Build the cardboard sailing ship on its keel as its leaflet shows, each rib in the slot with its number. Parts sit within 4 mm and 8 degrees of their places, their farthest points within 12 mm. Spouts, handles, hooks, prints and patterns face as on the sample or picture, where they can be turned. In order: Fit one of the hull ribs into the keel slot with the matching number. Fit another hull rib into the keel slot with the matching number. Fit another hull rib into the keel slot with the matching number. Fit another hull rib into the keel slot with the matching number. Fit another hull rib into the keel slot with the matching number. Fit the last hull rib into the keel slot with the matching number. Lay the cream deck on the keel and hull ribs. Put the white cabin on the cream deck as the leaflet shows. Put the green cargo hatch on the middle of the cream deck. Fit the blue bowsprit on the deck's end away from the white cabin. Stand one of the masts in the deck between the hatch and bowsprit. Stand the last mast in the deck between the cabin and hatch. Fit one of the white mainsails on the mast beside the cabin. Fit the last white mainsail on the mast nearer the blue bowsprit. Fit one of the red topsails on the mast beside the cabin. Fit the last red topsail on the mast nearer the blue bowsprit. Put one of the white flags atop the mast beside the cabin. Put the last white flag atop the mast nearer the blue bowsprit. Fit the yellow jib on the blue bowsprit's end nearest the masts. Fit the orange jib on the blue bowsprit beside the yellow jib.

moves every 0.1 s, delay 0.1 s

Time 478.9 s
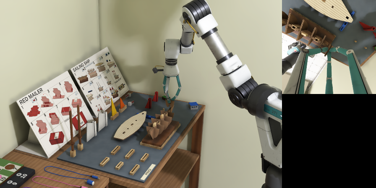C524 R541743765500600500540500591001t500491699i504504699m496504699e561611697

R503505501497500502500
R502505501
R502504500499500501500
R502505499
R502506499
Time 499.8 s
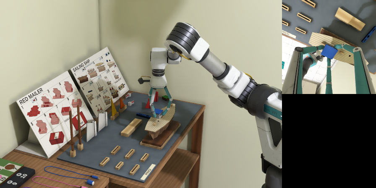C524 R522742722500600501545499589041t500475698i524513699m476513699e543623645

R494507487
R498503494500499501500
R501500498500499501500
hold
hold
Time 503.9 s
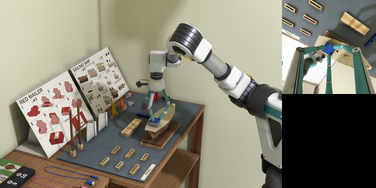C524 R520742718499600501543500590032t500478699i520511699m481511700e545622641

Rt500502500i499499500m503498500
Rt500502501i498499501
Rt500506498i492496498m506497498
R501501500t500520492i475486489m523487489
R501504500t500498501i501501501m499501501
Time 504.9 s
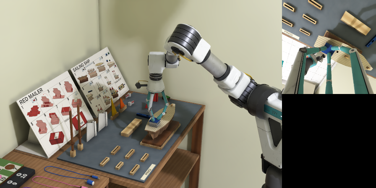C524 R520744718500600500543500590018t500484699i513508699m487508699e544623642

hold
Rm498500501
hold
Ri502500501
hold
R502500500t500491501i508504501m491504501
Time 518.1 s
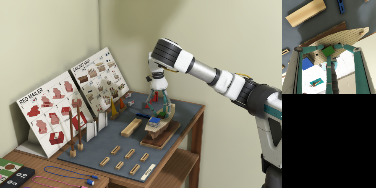C524 R530749740512599503598487516045t500471699i525514700m475515699e529640653

R503485499499500507500t500508500i493496500m507496500
R504486500497500512500t500511500i489494500m510494500
R504489500497500512500t500511500i490494500m510494500
Rt500502499i496498499m503498499
Rt500513496i484490494m516490494
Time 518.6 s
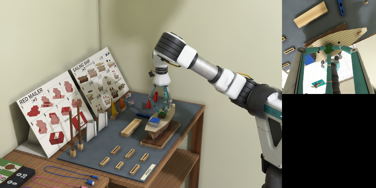C524 R530744740503600501599497516023t500482699i515509700m484509699e533633654

Rt500504500i498499500m503498500
R501499500t500501502m500500502
Rt500501500i497498500m503499500
R501502500t500515494i480488491m520489491
R501505500t500499501i502501501m498501501
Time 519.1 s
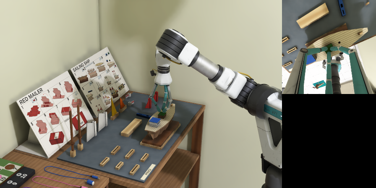C524 R530744740500600500599500516009t500488699i509505699m491505698e534632655

R501507500
R502508499
R502508499
R501507499
hold
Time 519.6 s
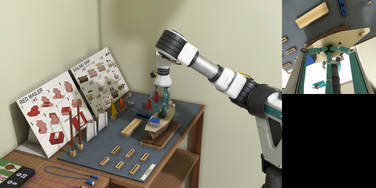C524 R530747740500600500599500516012t500488699i510506699m489506699e533633656

R501506500
Ri501501501
hold
hold
R502496500t500492500i507504501m493504501
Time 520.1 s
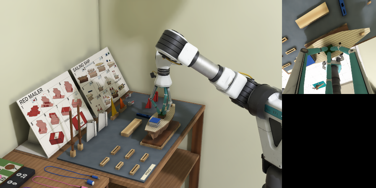C524 R530747740499600501599500517012t500488699i510506699m489506699e533633656

R501487501t500484500i514508501m486508501
R498481509t500481500i517510501m483510501
R494478519500501500500t500492500i509505500m492505500
R489485535500503500500t500501501i500500499m500500499
R483495549500505500500m503498500
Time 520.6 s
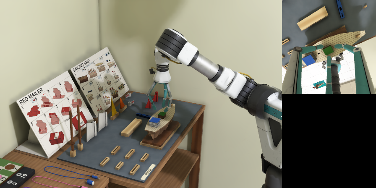C524 R528742743500600500599500516047t500470699i526515700m474515700e533632657

R480510557500505500500t500503500m503498500
R479523559500505500500
R480535556501505501500
R481542552501505501500
R483547549501505501500
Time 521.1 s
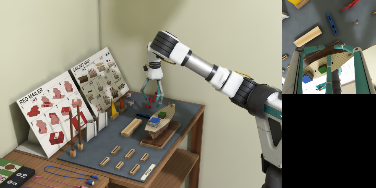C524 R520749766501600500600499509039t500474700i523513699m478513700e528640677

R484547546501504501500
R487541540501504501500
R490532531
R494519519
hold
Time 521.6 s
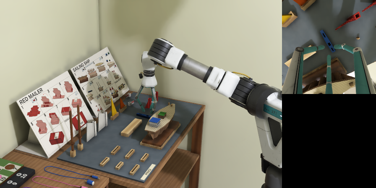C524 R514766783501600500600499504039t500474700i523513699m478513700e526654697

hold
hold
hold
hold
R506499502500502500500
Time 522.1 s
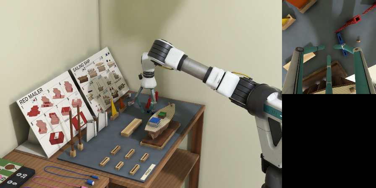C524 R513768784500600501600500503039t500474700i523513699m478513700e527656700

R511499505500503500500
R521499511499506500500
R528499515499507500500
R528499514499507500500
R523499511500506501500
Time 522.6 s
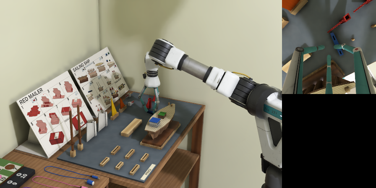C524 R519768788500600500600500497039t500474700i523513699m478513700e528656702

R514499506
R508499503
hold
hold
hold
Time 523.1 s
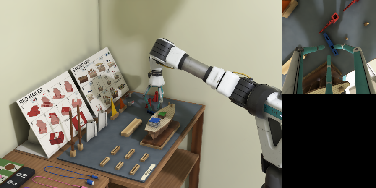C524 R524768790499600500600501493039t500474700i523513699m478513700e529656705

R504504501500501499500
R507511502
R508516503
R507517502500501500500t500503500i498499500m502499500
R505515501m503498500
R503511500t500508498i491495498m510494497
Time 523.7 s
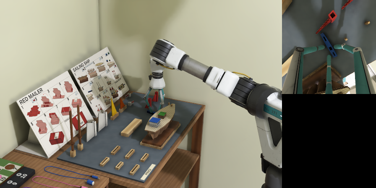C524 R526773791500600500600500492038t500475700i523513699m478513699e529658707

Rt500504500i497498500m503498500
Rt500504501i497498501m503498501
Rt500502501i503502501m502499501
Rt500505500m504498500
Rt500506500i502501500m505498500
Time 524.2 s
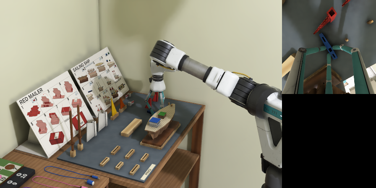C524 R526776791500600500600500491025t500482700i518511699m485509700e529659708

Rt500505500m504498500
Rt500505500m504498500
Rt500506500m504497500
Rt500501500m504498500
Rm504498500
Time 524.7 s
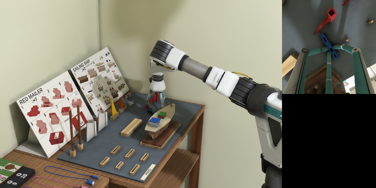C524 R526776791500600500600500491017t500490700i521512700m491505699e529659708

Rm504498500
Rt500504499i496498499m504498499
Rt500512496i487492496m512494494
Rt500518493i478487492m520489490
Rt500518492i474486490m522488488
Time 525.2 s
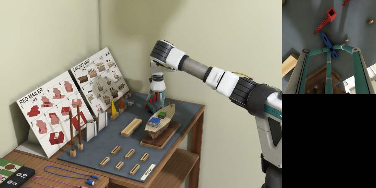C524 R526776791500600500600500491010t500494699i521511699m495502699e529659708

R502498499i474486490m522488489
R502490499
R502479499500502500500i475485490
R504462496500507500500
R507447492500514500500
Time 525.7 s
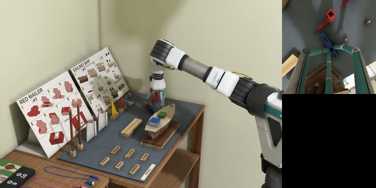C524 R526772791500600500600500490009t500495698i520512699m496502698e529658707

R510437488500522500500
R513435485500528500500e495487475
R515440483500532500500e494492475
R516449482500534500500e495494478
R516466481500534500500e495498481
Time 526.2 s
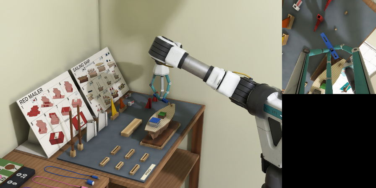C524 R530749786500600501591500458009t500495698i520511699m496502698e527651697

R516481481499535500500
R516492482499535500500
R516496482499535500500
R516498482500535499500
R516499482500535499500
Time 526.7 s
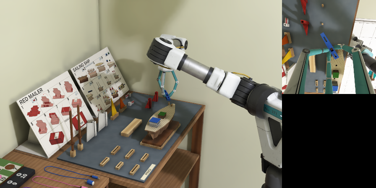C524 R536742779500600500560500420009t500495698i520511699m496502698e525650688

R516500482500535500500
R516502483500534500500
R514506485500528500500
R510510489500521500500
R507509493
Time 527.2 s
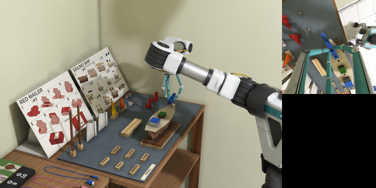C524 R541743772500600500518500402009t500495698i520511699m496502698e523653682

R504505497499506500500
hold
hold
R502499499500500500500
hold
hold
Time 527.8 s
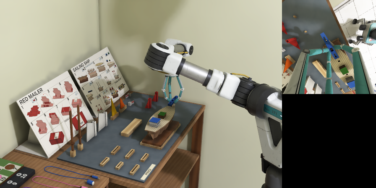C524 R542746771500600500510500401009t500495698i520511699m496502698e522654682

R499499501498499498500
R498500503496499496500
R498502504496499496500
R499505504496500497500
R500506502498500498500
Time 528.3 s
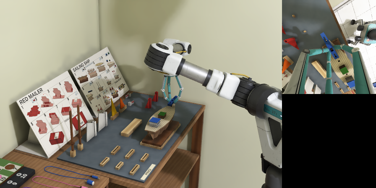C524 R542746771504600497511496401009t500495698i520511699m496502698e522655684

R501505500
R501505500
R501505500
R501506500
R501508500
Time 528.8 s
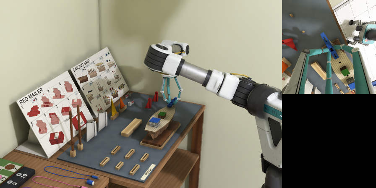C524 R542749772506600495511494401009t500495698i520511699m496502698e522657686

R501509499i475486491
R501510499
hold
hold
hold
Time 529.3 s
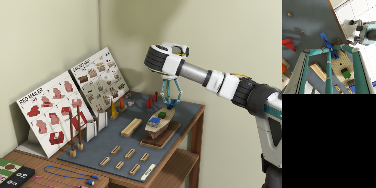C524 R542751772506600495511494401009t500495698i520511699m496502698e522658686

R501501500
R501499499i475486491m521488490
R501498499t500508497i481489494m512493494
Rt500493500i492495498m496502499
Rt500483502i499500500m485509501
Rt500482502i500501500m484511502
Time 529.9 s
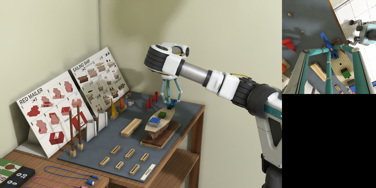C524 R542751772506600495511494401011t500493698i520511699m495502698e522658686

R501499500t500484502m487509502
Rt500495500
Rt500501500i499500500m494503501
R501498500t500503500i500501500m497501501
R501489499t500503499i496498499m503498500
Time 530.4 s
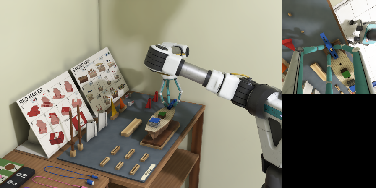C524 R542751772505600495511494401035t500475700i521512699m481511699e522657686

R499478498t500508497i488493496m511493497
R493461494t500514495i480488493m520489493
R485448488t500514496i480488493m518490493
R476442481t500493503i510506504m489506504
R468442476
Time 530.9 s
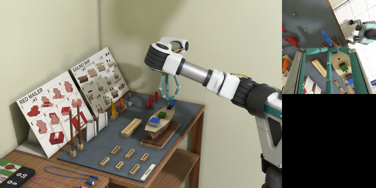C524 R539741770505600495511494401001t500490695i505502694m496502694e522654683

R463444473500500501500
R460447471
R458450469500500501500
R455455467
R450467464501500501500
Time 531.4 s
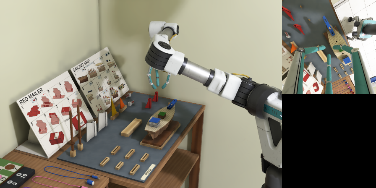C524 R524719760505600496511495401031t500478699i519511700m481511700e523649670

R446480462
R443491460
R442496459500500502500
R442498459501500502500
R442498459
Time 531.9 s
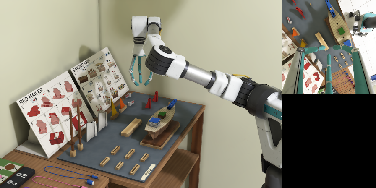C524 R501711745504600497511497401031t500478699i519511700m481511700e523650658

R442499459
R442500459500501502500e499506493
R442499459e501500497
R441498459501500502500e500500501
R441498459501500502500
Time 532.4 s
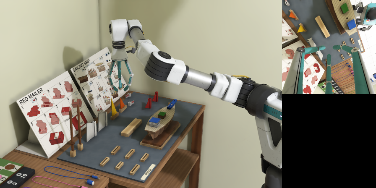C524 R477711729503600498510498401031t500478699i519511700m481511700e523653651

R441499459501500502500
R442499459
R442499459
R444500460500500502500
R447503462501500502500
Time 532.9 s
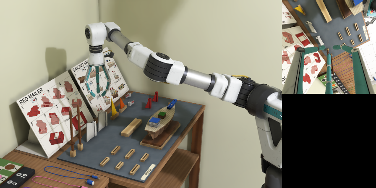C524 R451711713502600500510500401031t500478699i519511700m481511700e522655654

R458514469
R470529477
R484546486
R493558493
R500565497
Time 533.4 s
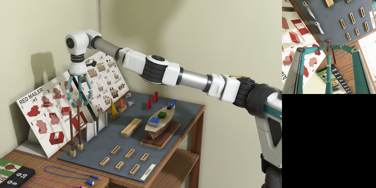C524 R434719702501600501510501401031t500478699i519511700m481511700e518662664

R502565499
R503554501
R503539501
R503522500500500501500
hold
